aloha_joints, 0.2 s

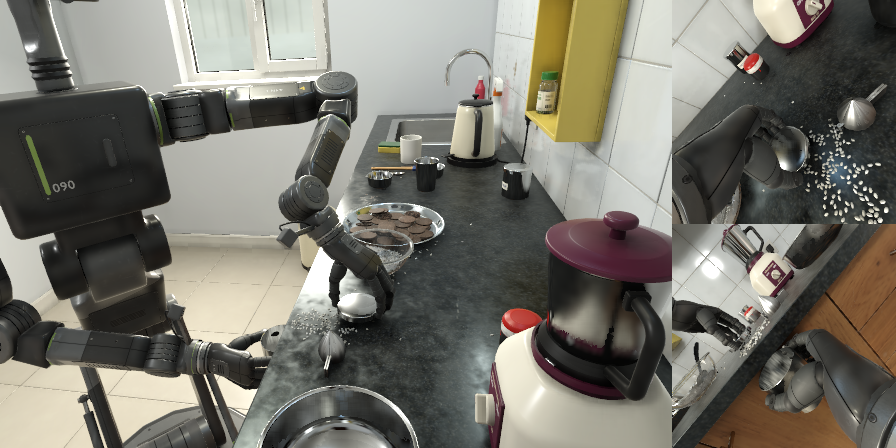R joints 11 1 -57 75 -137 -7 -126, 363 221 854, 3 100 -9, 100 -3 0, 68, tips 15 6 124, 21 88 125, 4 89 125, -12 89 121, -28 89 109. L joints 97 64 -122 116 -139 67 -77, 446 346 933, 0 -2 -100, -84 -54 1, 72, tips 14 -2 124, 22 -89 125, 4 -89 125, -13 -82 121, -28 -84 109. Torso joints 368. Camera 980 -40 1410, -76 50 -42, 57 82 -6
[1.697, 1.120, -2.136, 2.028, -2.433, 1.173, -1.352, 0.75, 0.014, -0.002, 0.124, 0.022, -0.089, 0.125, 0.004, -0.089, 0.125, -0.013, -0.082, 0.121, -0.028, -0.084, 0.109, 0.185, 0.018, -0.998, 1.309, -2.387, -0.130, -2.207, 0.71, 0.015, 0.006, 0.124, 0.021, 0.088, 0.125, 0.004, 0.089, 0.125, -0.012, 0.089, 0.121, -0.028, 0.089, 0.109, 0.368]

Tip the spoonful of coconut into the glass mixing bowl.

[1.680, 1.108, -2.137, 2.026, -2.449, 1.174, -1.332, 0.59, 0.016, -0.034, 0.122, 0.021, -0.071, 0.124, 0.004, -0.080, 0.125, -0.013, -0.079, 0.121, -0.028, -0.084, 0.109, 0.185, 0.019, -0.998, 1.311, -2.387, -0.129, -2.206, 0.55, 0.016, 0.028, 0.122, 0.020, 0.077, 0.125, 0.004, 0.083, 0.124, -0.012, 0.085, 0.121, -0.028, 0.090, 0.109, 0.368]
